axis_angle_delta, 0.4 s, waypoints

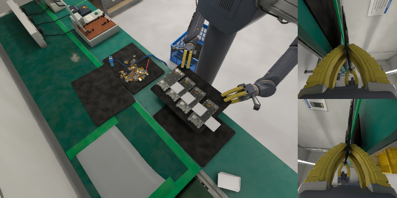R 228 6 825, 75 66 -1, -3 1 -100, 3. L 194 268 824, 95 -30 -2, 2 1 100, 3. Camera 695 434 1608, -22 -43 -88, -84 54 -6

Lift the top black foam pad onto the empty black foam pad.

right position: 11.5 -9.8 1.1; rotation: -0.39 -0.32 -0.86 2.0; gripper: 0.0
left position: 12.3 -9.7 1.1; rotation: 0.27 -0.20 -0.94 1.3; gripper: 0.0
